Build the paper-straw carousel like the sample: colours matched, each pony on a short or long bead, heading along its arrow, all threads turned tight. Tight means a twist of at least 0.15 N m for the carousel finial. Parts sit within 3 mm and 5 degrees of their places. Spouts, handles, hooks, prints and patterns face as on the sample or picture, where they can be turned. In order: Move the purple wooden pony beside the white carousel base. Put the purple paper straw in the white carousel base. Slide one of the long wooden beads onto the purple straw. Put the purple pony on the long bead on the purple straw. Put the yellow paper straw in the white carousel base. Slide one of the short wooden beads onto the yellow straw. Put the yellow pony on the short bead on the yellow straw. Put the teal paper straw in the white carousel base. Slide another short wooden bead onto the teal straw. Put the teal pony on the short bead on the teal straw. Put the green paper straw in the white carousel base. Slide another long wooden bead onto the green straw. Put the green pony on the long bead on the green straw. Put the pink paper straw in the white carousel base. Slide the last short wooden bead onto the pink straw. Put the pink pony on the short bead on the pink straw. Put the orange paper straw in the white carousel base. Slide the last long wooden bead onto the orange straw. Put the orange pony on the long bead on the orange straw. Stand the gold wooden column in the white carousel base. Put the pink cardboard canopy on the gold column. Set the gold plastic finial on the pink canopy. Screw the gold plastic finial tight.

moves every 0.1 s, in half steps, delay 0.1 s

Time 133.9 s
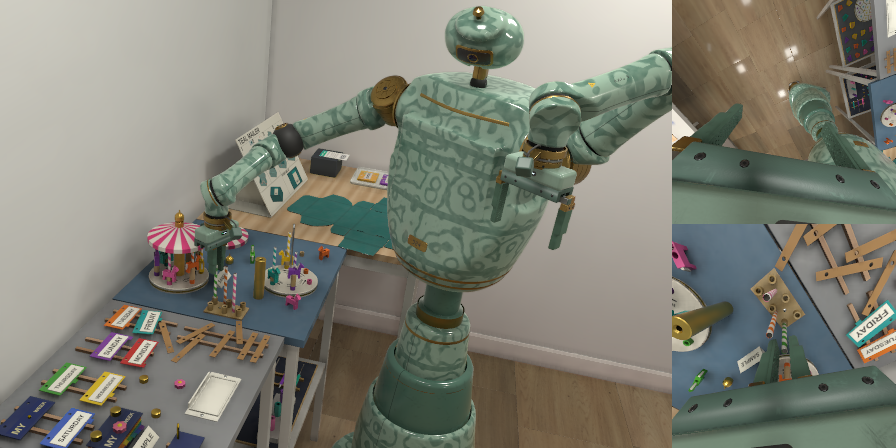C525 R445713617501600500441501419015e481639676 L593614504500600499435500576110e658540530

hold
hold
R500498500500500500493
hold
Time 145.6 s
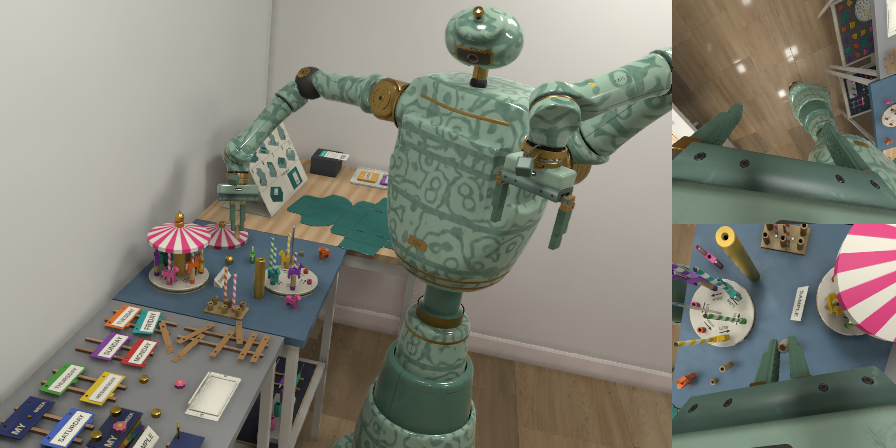C525 R453706667510593464403501476013e493607716 L593614504500600499435501576110e658540530

R564458483501462499500
R563462485500462497500
R560468485499464499500
R554476484499468499500
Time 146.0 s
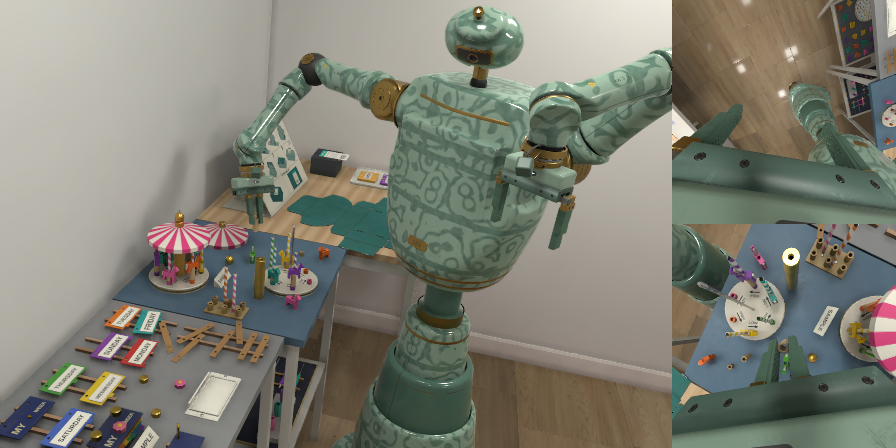C525 R467698664519593468413501451013e494598717 L593614504500600499435501576110e658540530

R541486488500476500500
R527494494500484500500
R514496498
hold
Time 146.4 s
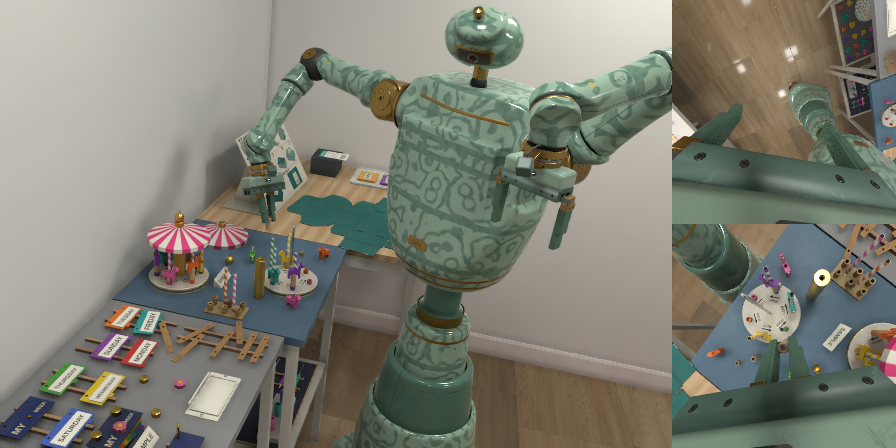C525 R475695662524593471422501438013e495594718 L593614504500600499435501576110e658540530

R500500500
hold
R501500499500498500500
R510502488
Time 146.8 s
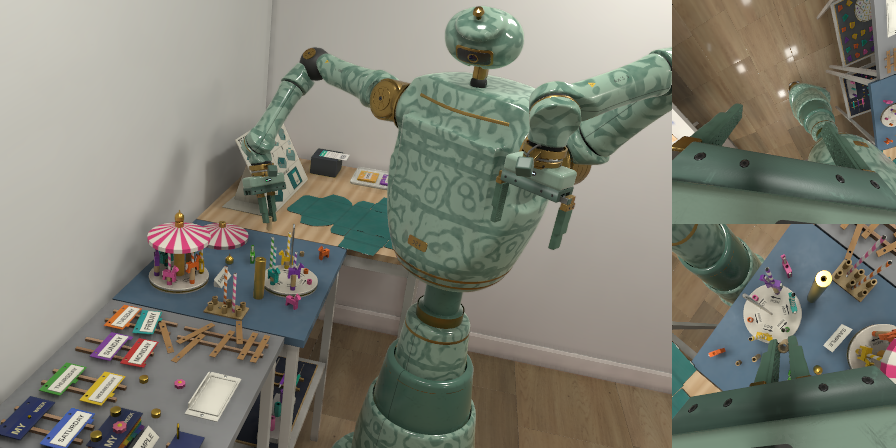C525 R475695662524593471422501438013e495594718 L593614504500600499435500576110e658540530

R519504479
R517506481
R510506488
R506510494
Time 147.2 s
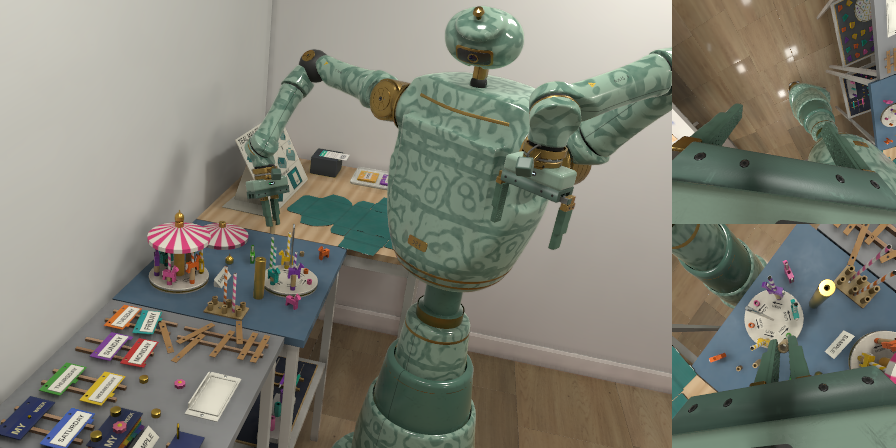C525 R478696658524593471422501437013e495595718 L593614504500600499435500576110e658540530

R503514497
R500516500
R500512500
R501506501
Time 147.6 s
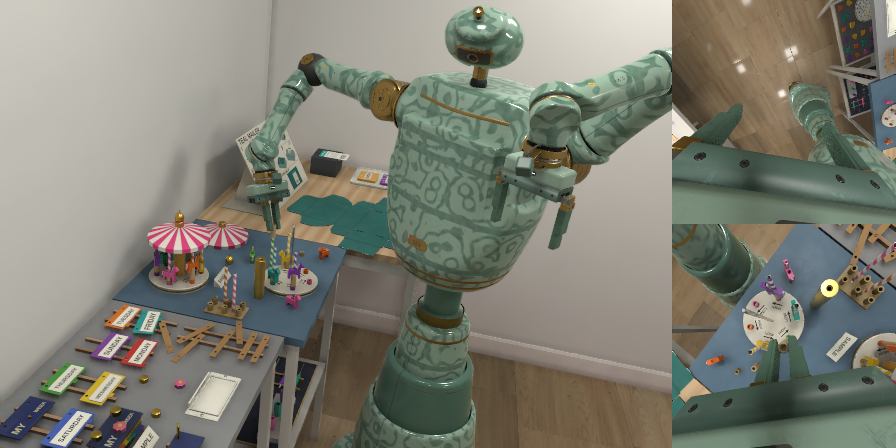C525 R478699658525593471422501437013e494598717 L593614504500600499435500576110e658540530

hold
hold
hold
R499518499
R497540497
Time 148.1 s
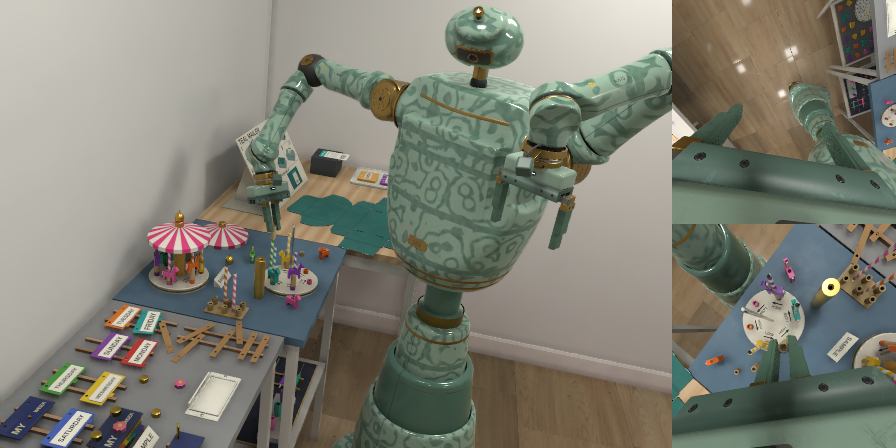C525 R478700658525593471422501437013e494599717 L593614504500600499435500576110e658540530

R499562499
R499574501
R501576501
R500568500
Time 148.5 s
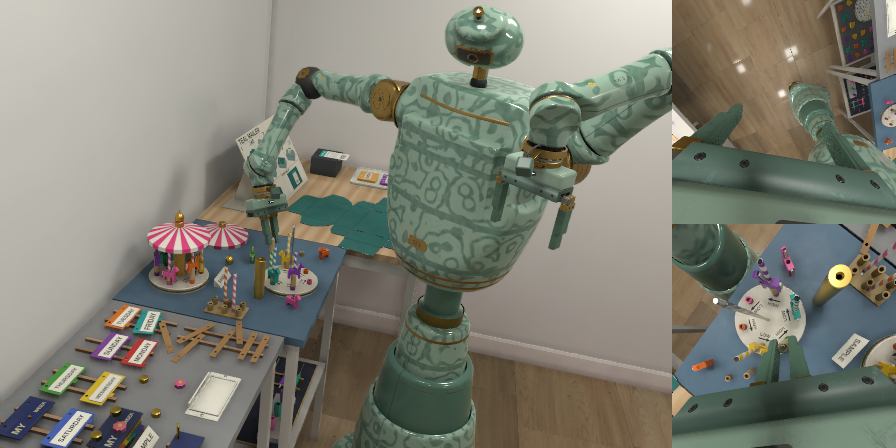C525 R478712658525592471422501437013e493609716 L593614504500600499435500576110e658540530

R500554500
R501538501
R501522501
R499510501
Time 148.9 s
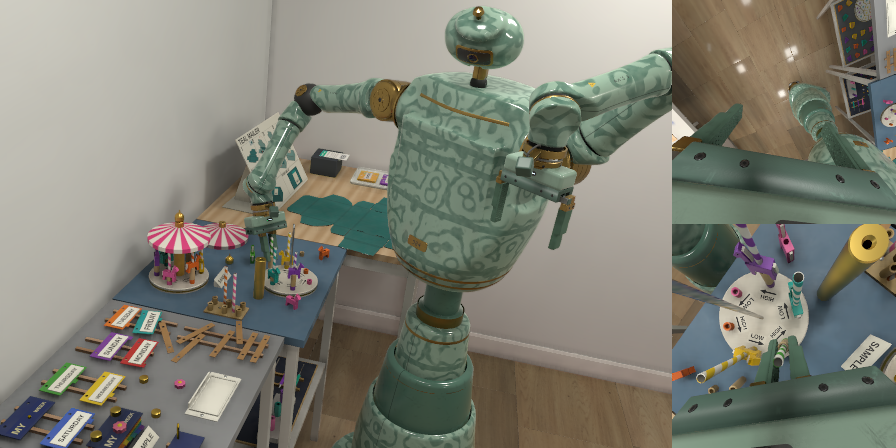C525 R478723658525592471422501437013e493619713 L593614504500600499435500576110e658540530

R500504500
hold
hold
R500500500500502500510
R500500500500500500508
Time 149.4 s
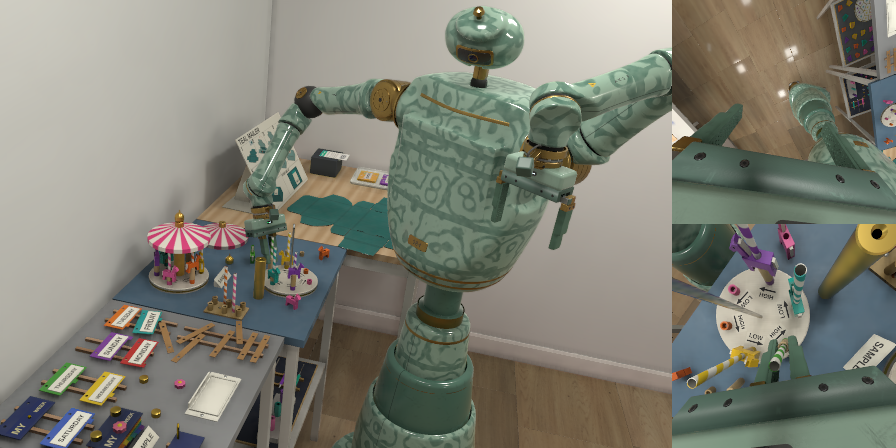C525 R478725658525593471422501437013e493621713 L593614504500600499435500576110e658540530

R500500500500500500500
hold
R500496500
R500484500
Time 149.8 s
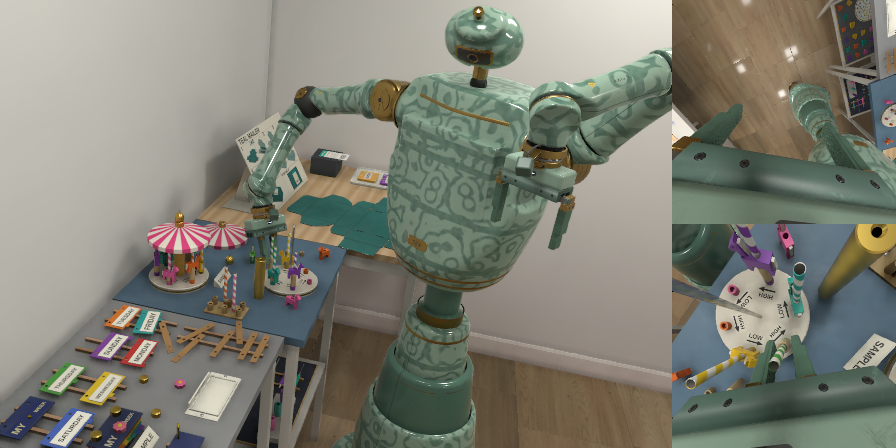C525 R478725658524593471422501437021e493621713 L593614504500600499435500576110e658540530

R500468500
R500440500
R500418500
R500418500
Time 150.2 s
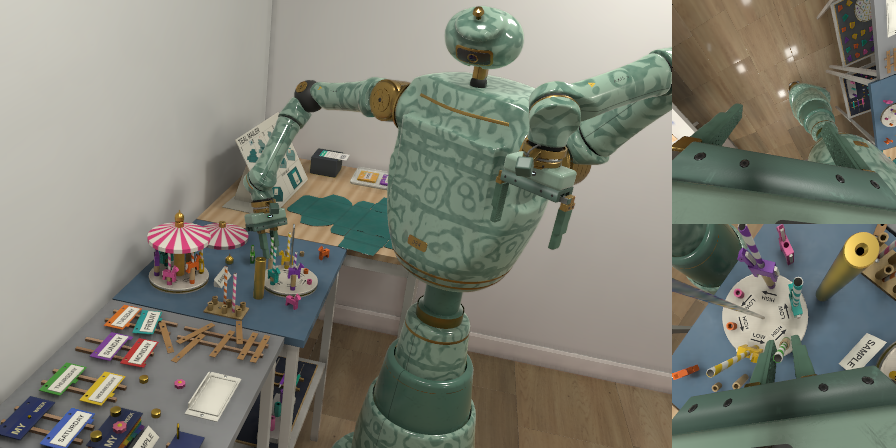C525 R478718658524593471422501438021e493615715 L593614504500600499435501576110e658540530

R501430501499500499504
R497454506499502499500
R491476514500508500500
R482494531500516500500
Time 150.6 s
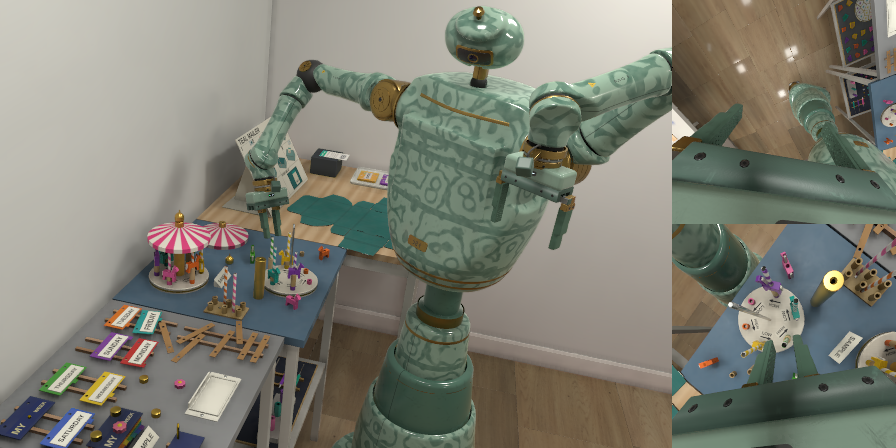C525 R478704658524593471421501438025e494602717 L593614504500600499435501576110e658540530

R476508547500524500500
R472530554500528500500
R473552553500528500500
R479570539500522500500
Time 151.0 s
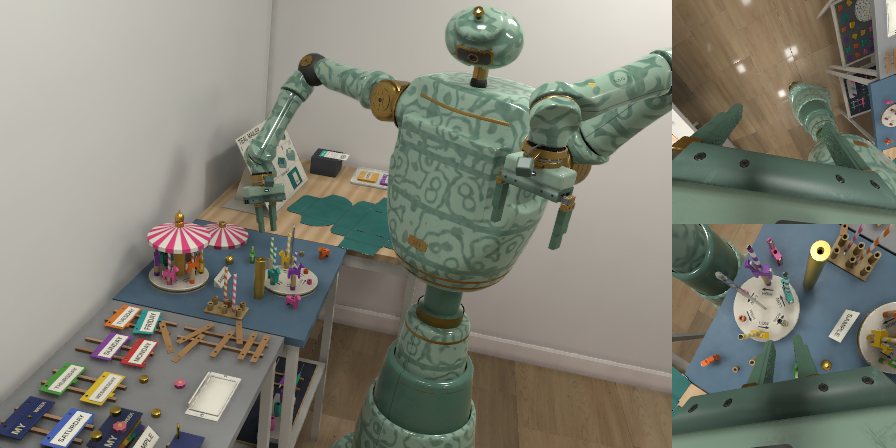C525 R473706667519593468413501451025e494599717 L593614504500600499435500576110e658540530

R488574522500514500500
R495558510
R500536503
R500518500
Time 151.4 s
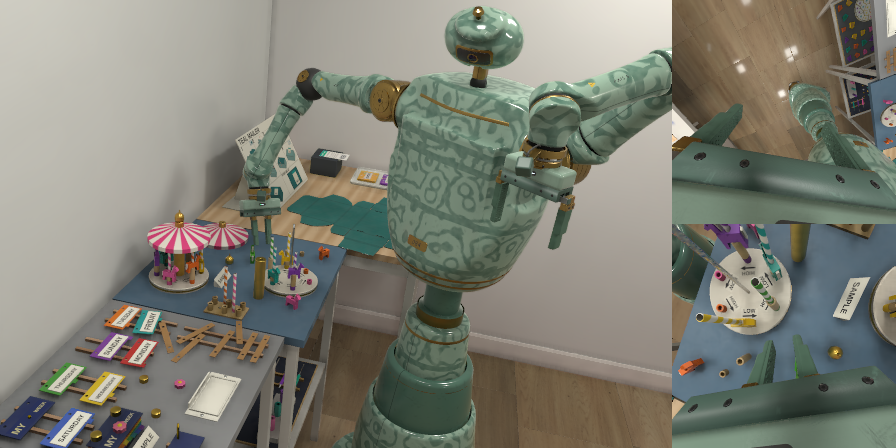C525 R470720672516592465408501461025e494609716 L593614504500600499435500576110e658540530

hold
hold
hold
hold
hold
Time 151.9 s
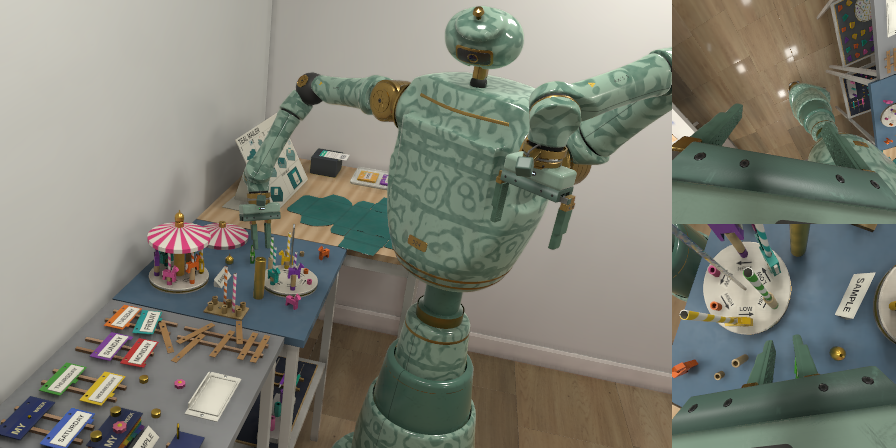C525 R470722672516593466408501461025e494611716 L593614504500600499435500576110e658540530

L500496500
Re500500497 L500488500e501490501
R501500501e502500496 L501480501e501480501
R501502501e503500494 L501474501e501472499
Re502502493 L501470501e501468499
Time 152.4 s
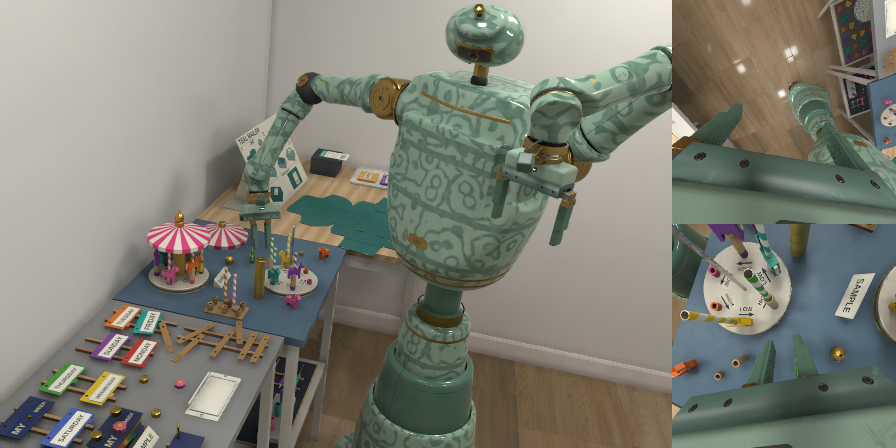C525 R470722672516592465408501461025e494611716 L593612504500600499435500576110e658538530

Re503500492 L500464500e500464500
Re505500490 L500462500e500462500
R500500500e506500489 L500460500e500460500
Re506500489 L501460499e500460500
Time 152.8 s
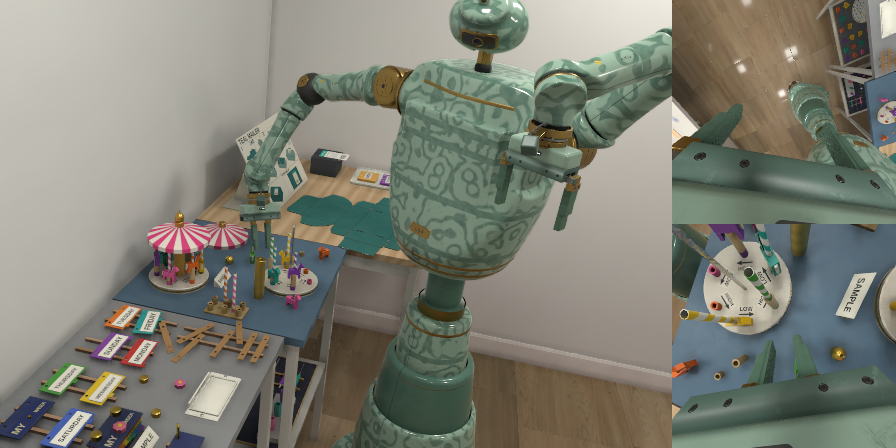C525 R470722672516592465408501461025e495611714 L593605504500600499435500576110e658531530

Re506498486 L501460499e500460500
Re506498486 L500462500e501462499
R500498500e506498489 L500468500e500466497
Re505498490 L500474500e499474499
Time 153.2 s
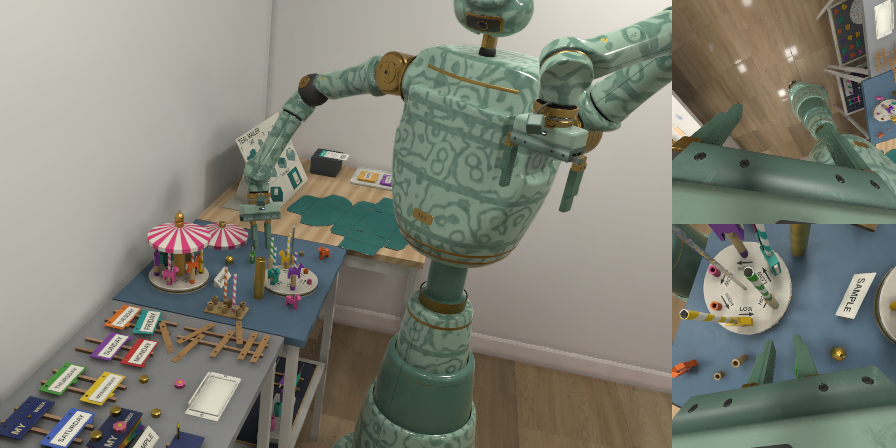C525 R470722672516592465408501461025e496611711 L593596504500600499435500576110e659522530

Re503498492 L500480500e500480500
R500498500 L500486500e500488500
hold
hold
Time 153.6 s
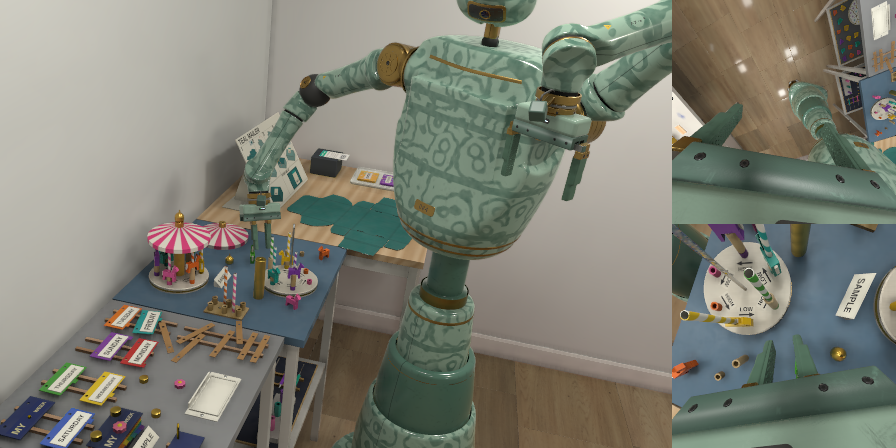C525 R470722672516592465408501461025e497611709 L593592504500600499435500576110e658518530

R500498503
R497496506500502500500
R495496510500506500500
R488496522500512500500
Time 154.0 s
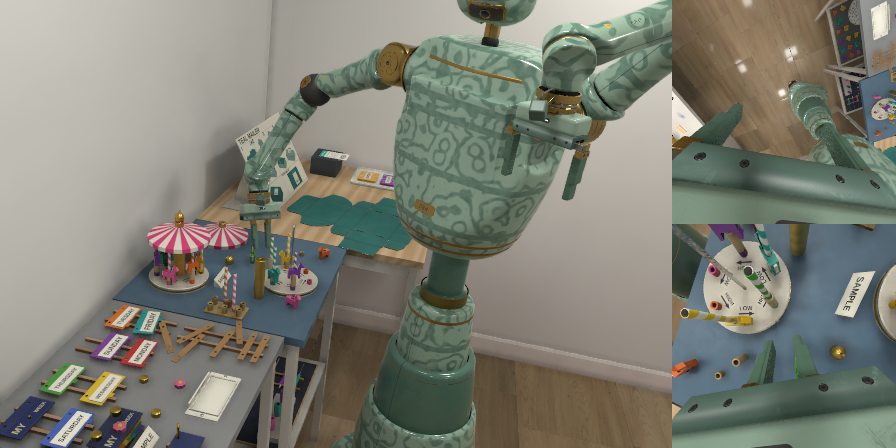C525 R469722673515592465407501462025e497611710 L593592504500600499435500576110e658518530

R478498538500520500500
R472498552500528500500
R470500556500530500500
R476504547500524500500
